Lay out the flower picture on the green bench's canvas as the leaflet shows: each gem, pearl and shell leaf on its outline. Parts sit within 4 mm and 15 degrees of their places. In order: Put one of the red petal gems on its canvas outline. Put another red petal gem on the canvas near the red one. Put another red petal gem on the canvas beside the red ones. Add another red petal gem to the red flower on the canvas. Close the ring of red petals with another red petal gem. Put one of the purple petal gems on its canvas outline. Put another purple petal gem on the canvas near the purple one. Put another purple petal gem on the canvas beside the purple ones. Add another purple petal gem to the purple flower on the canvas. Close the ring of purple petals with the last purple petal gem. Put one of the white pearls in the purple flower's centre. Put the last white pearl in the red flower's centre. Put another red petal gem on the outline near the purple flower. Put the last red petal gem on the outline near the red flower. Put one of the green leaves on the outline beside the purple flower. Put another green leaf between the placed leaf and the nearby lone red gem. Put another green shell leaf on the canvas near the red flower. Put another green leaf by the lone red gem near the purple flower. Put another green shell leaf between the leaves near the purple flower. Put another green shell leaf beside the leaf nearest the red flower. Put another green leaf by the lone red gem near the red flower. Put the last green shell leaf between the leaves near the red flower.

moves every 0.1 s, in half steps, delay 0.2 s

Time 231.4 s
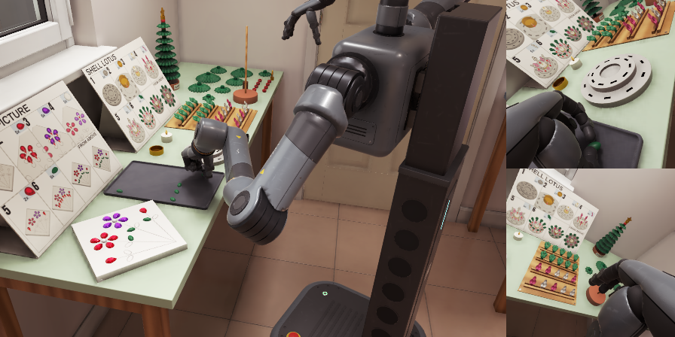C530 R541591616499600500417500556096t517487622i529606623m506607625r482607621e650544593 L466672529510599509562501421000t517467608i525445609m506456570r487459562e502626418

L489492476500490500500
L485490469500486500500
L481492459500482500500
L477492454500480500500
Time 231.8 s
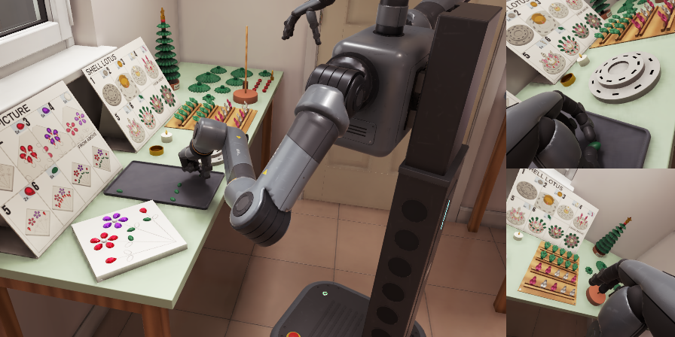C530 R541591616499600500417500556096t517487622i529606623m506607625r482607621e650544593 L464671525510599510566501425000t517466608i525445609m506456570r487459562e503625416

L477492452500478500500
L474494448500476500500
L474496448500476500500
L474498448500476500500
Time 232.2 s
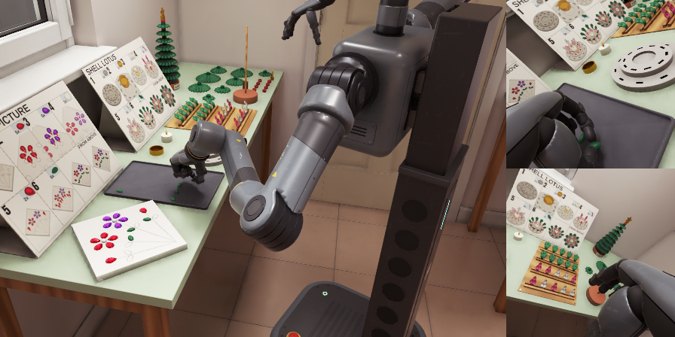C530 R541591616499600500417500556096t517487622i529606623m506607625r482607621e650544593 L459669515508599512577501436000t517466608i525445609m506456570r487459562e508623410

L473498447499476502500
L474500445499476502500
L475500446500476500500
L474500448500474500500e521492485
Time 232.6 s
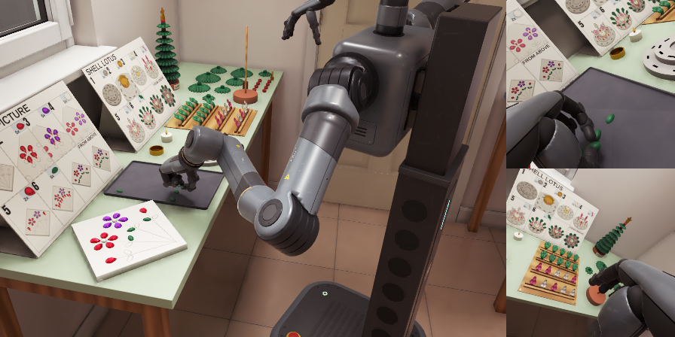C530 R541591616499600500417500556096t517487622i529606623m506607625r482607621e650544593 L453668503505599513587502451000t517466608i525445609m506456570r487459562e515621405

L473500447498474499500e520494487
L473500447497476501500e521498490
L474500448499476502500e523500491
L474500448500476500500
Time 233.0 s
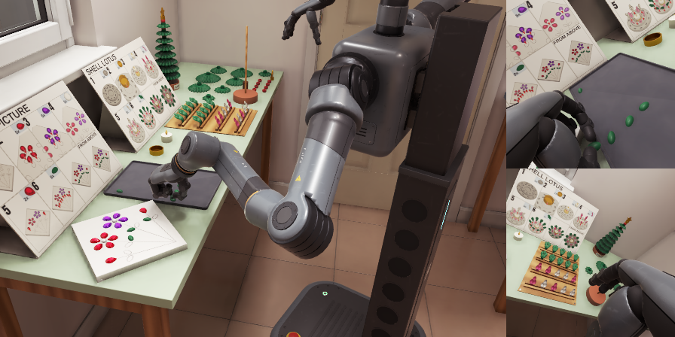C530 R541591616499600500417500556096t517487622i529606623m506607625r482607621e650544593 L447668491503599514595501469000t517466608i525445609m506456570r487459562e520620402

L478502450500478500500
L479502455500480500500
L482500465500484500500
L486498474497488501500
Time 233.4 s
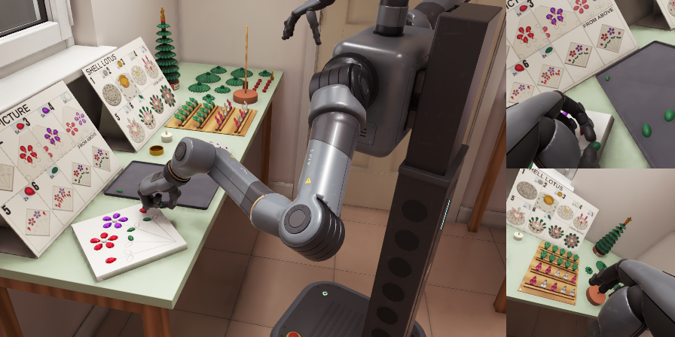C530 R541591616499600500417500556096t517487622i529606623m506607625r482607621e650544593 L442668480501599514599501485000t517466608i525445609m506456570r487459562e525620400

L492500483497492501500
L495500490500496500500
L499502494500498500500
hold
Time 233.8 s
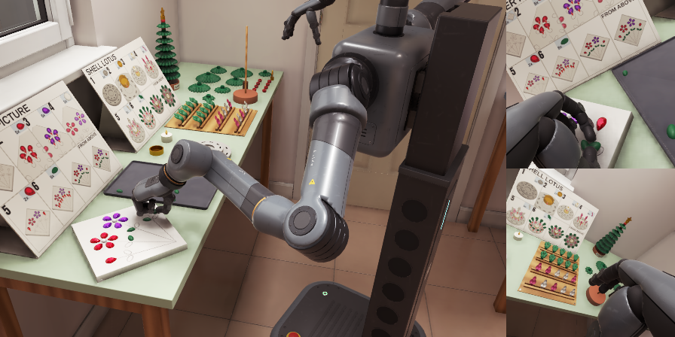C530 R541591616499600500417500556096t517487622i529606623m506607625r482607621e650544593 L440668475499599514600501493000t517466608i525445609m506456570r487459562e527620400

hold
hold
L499502502500504500500
L499506502500510500500
L497510501500512500500
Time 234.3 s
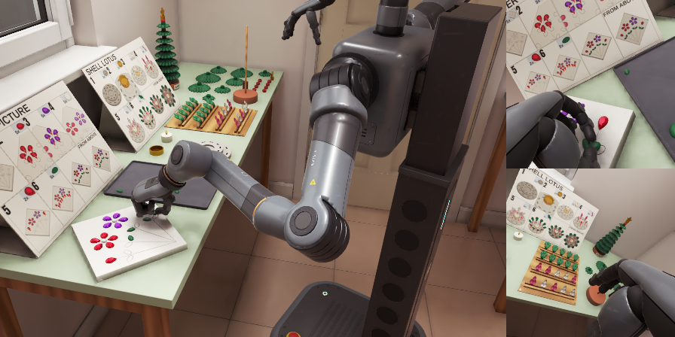C530 R541591616499600500417500556096t517487622i529606623m506607625r482607621e650544593 L440668474499599514600501494000t517466608i525445609m506456570r487459562e527620400

L497512501500512500500
L499512502500510500500
L500510500502506501500
L500508500
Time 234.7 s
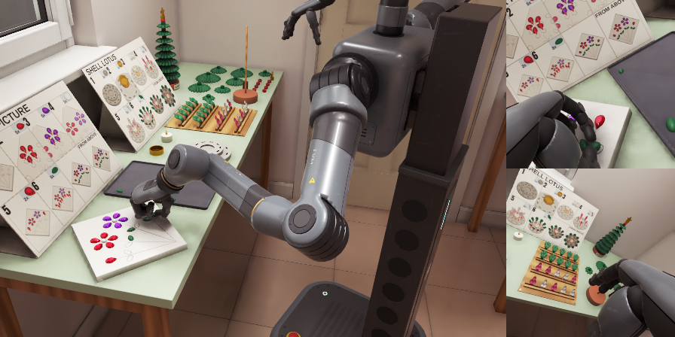C530 R541591616499600500417500556096t517487622i529606623m506607625r482607621e650544593 L439670475501599514599501486000t517466608i525445609m506456570r487459562e526619399

L500506500
hold
hold
hold
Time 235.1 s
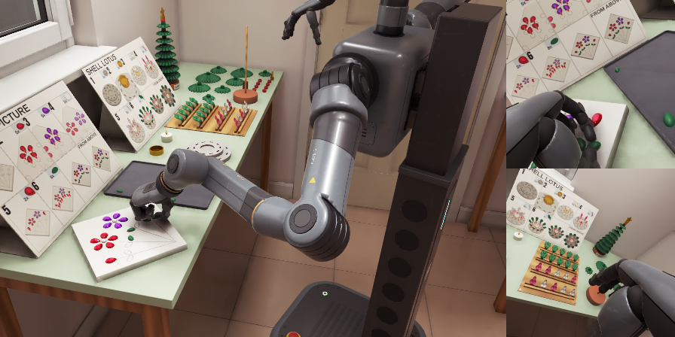C530 R541591616499600500417500556096t517487622i529606623m506607625r482607621e650544593 L439672475500599514599502483000t517466607i525444609m506456570r487459562e527619399

hold
hold
hold
Lt500499499i500502499
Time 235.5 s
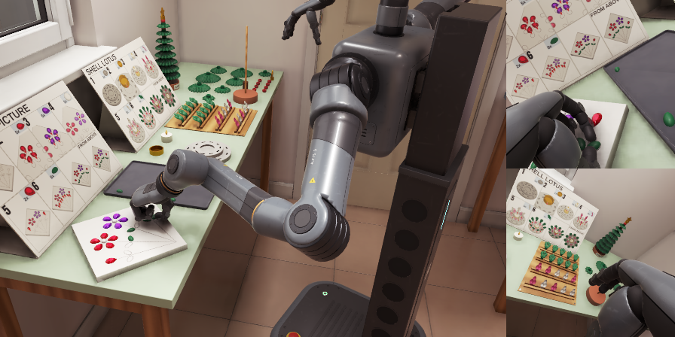C530 R541591616499600500417500556096t517487622i529606623m506607625r482607621e650544593 L439672475501599514599502483000t517466607i525444609m506456570r487459562e527619399

Lt500499500i500501500
Lt500501500i500499500
Lt500502500i500498500
Lt500503500i500497500
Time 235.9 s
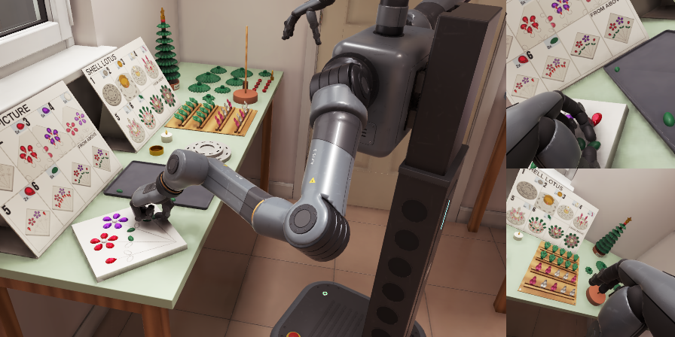C530 R541591616499600500417500556096t517487622i529606623m506607625r482607621e650544593 L439672475501599514599502483000t517466607i525444610m506456570r487459562e527619399

Lt500504500i500496500
hold
hold
L500498500
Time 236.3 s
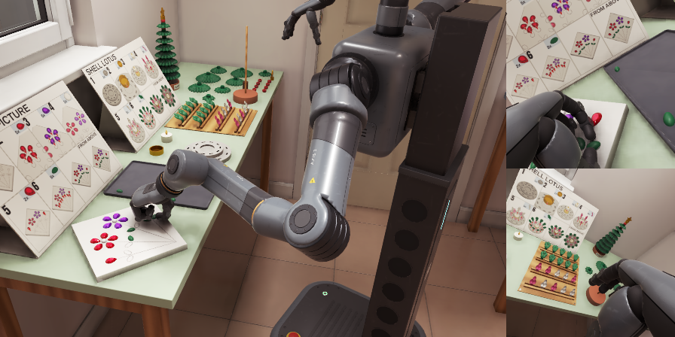C530 R541591616499600500417500556096t517487622i529606623m506607625r482607621e650544593 L439672475501599514599502483003t517469607i525441609m506456570r487459562e527619399

L500494500
L500488500t500500501i500498500m500500501r500500501
L500482500t500498501i500499500m500500503r500500503
L501474506m500500504
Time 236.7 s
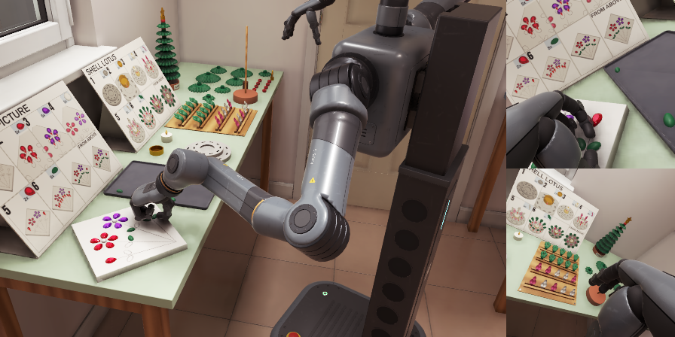C530 R541591616499600500417500556096t517487622i529606623m506607625r482607621e650544593 L439671475501599514599502483006t517471607i525440609m506456570r487459562e527619399

L505464515498496499500r500500503e484492499
L508464532498492499500m500500502e477502509
L512480548500488500500e476520523
L512494548500488500500
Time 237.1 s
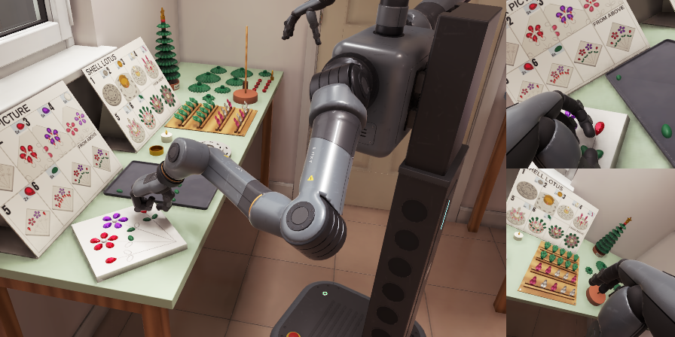C530 R541591616499600500417500556096t517487622i529606623m506607625r482607621e650544593 L440665477500599514599502486004t517469608i525439609m506456574r487459566e525617398

L506498528
L502500508
hold
hold
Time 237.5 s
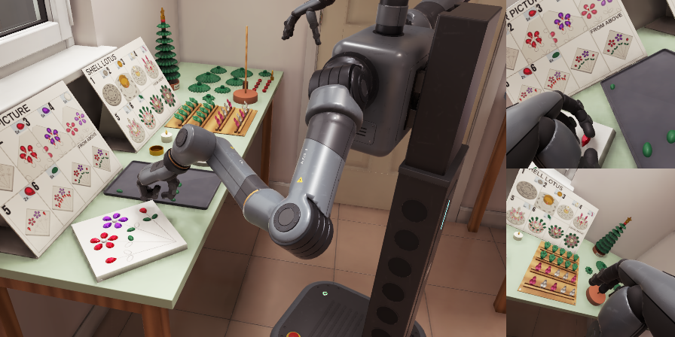C530 R541591617499600500417500556096t517487622i529606623m506607625r482607621e650544593 L441663485500599514600502492004t517469608i525439609m506456574r487459566e521621403

L508500529500494500500t500501500i500499500
L515500557500488500500
L518500571500488500500
L518502571500488500500
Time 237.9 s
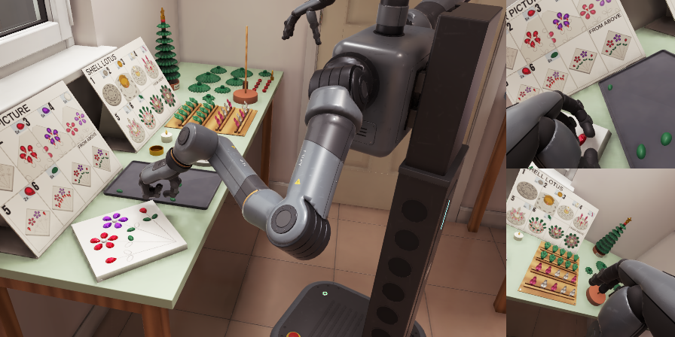C530 R541591616499600500417500556096t517487622i529606623m506607625r482607621e650544593 L443664489499599514600502495005t517469608i525438609m506456574r487459566e520623404

L517508570501486498500
L518516569501486498500
L516520567500488500500
L515520562500488500500
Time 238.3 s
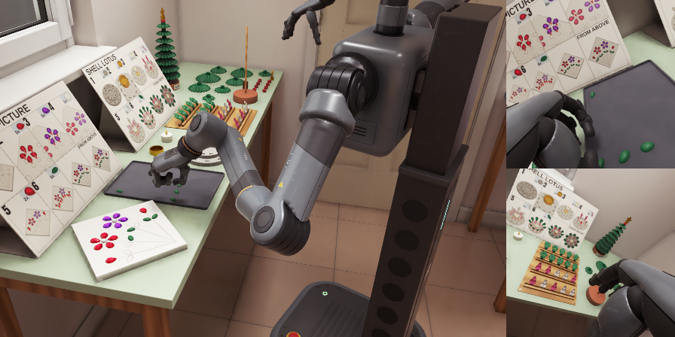C530 R541591616499600500417500556096t517487622i529606623m506607625r482607621e650544593 L446665504498599514600501505006t517470608i525438609m506456574r487459566e513632417

L512520548500488500500e487520546
L509520534500492500500
L505512518500496500500
hold
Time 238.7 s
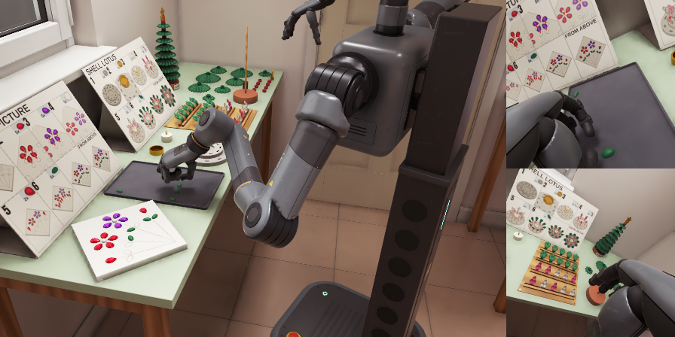C530 R541591617499600500417500556096t517487622i529606623m506607625r482607621e650544593 L449669516497599513599502513006t517470608i525438609m506456574r487459566e509638429

hold
hold
hold
L500514500
L500526500500498500500
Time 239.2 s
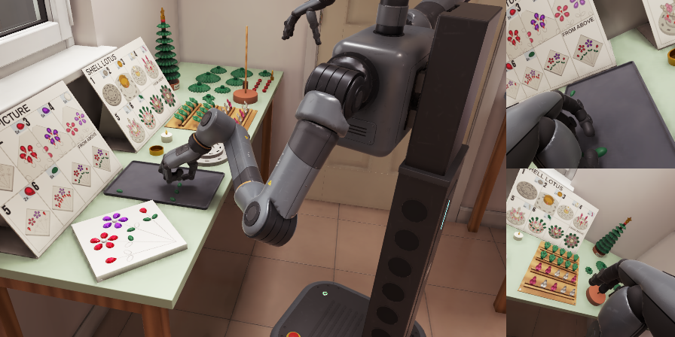C530 R541591616499600500417500556096t517487622i529606623m506607625r482607621e650544593 L449670518497599513599501514006t517470608i525438609m506456574r487459566e509639432

L502526501
L502518501
L501514498
L501510498
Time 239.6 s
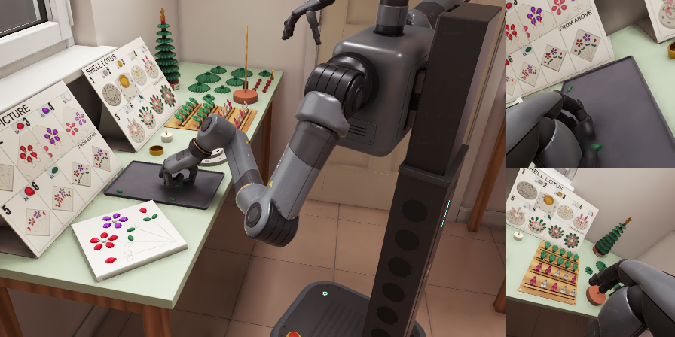C530 R541591616499600500417500556096t517487622i529606623m506607625r482607621e650544593 L450675518497599513599501515006t517470608i525438609m506456574r487459566e510640432

hold
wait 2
Lt500496500i500506499
hold
hold
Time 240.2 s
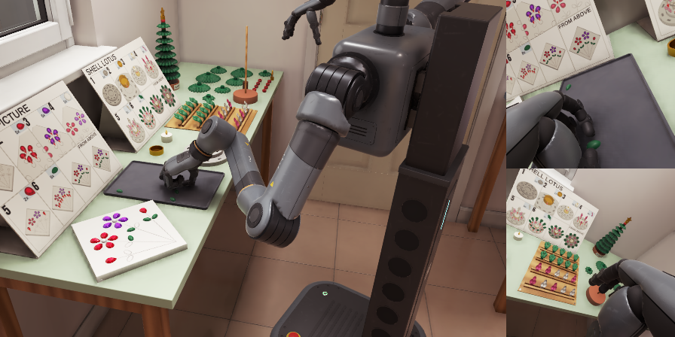C530 R541591616499600500417500556096t517487622i529606623m506607625r482607621e650544593 L450676518496599513599502515005t517469607i525438609m506456574r487459566e511640432

Lt500497500i500505500
Lt500502500i500500501
Lt500501500i500501499m500500499r500500499
Lm500500498r500500498
L500504500t500499500i500502499m500500497r500500497
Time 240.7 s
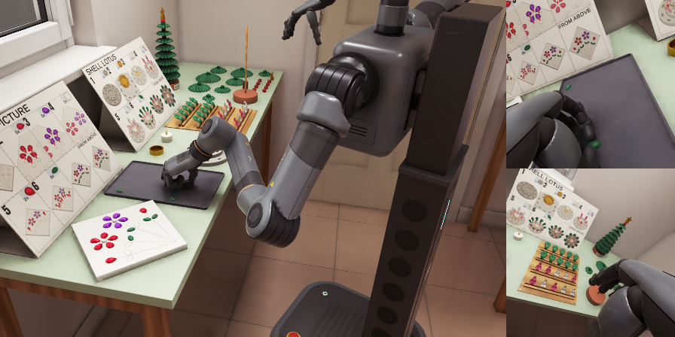C530 R541591616499600500417500556096t517487622i529606623m506607625r482607621e650544593 L450676518496599513599502515000t517466607i525444609m506456574r487459566e511640432

Lm500500497
hold
Lr500500499
L500508500
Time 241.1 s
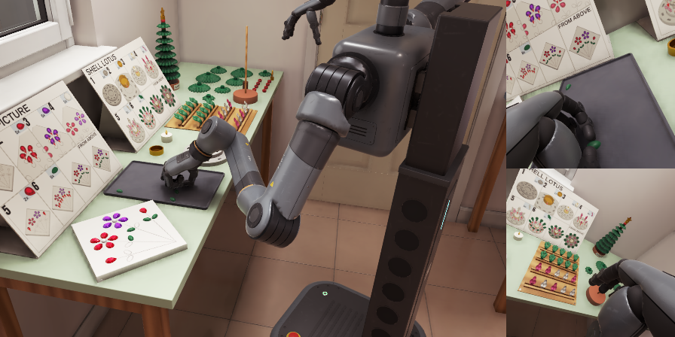C530 R541591616499600500417500556096t517487622i529606623m506607625r482607621e650544593 L450676518496599513599502515000t518467606i525444609m506456572r487459564e511640432

L500518500
L502524501
L506522502
L508522503499500497500
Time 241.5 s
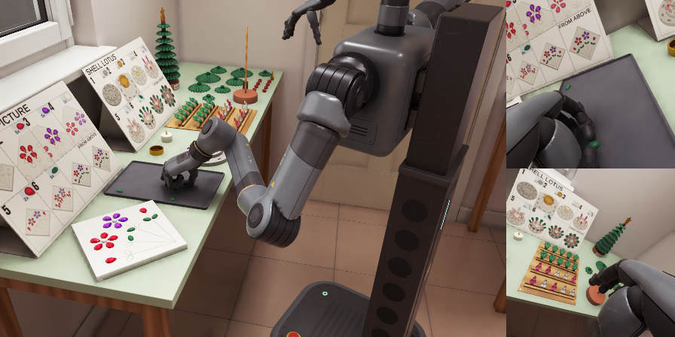C530 R541591616499600500417499556096t517487622i529606623m506607625r482607621e650544593 L450676518496599514599502515001t518467606i525444608m506456571r487459563e511640432

L509522504
L511522505
hold
hold
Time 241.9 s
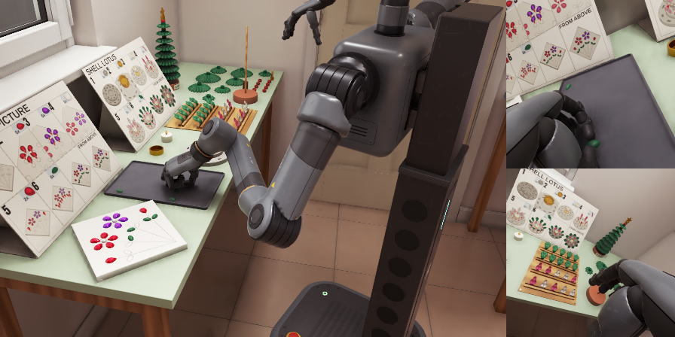C530 R541591616499600500417499556096t517487622i529606623m506607625r482607621e650544593 L450676518495599514599503516000t518466605i525443608m506456571r487459563e511640432

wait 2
L506518502
L506514502
L505510503
L503506502
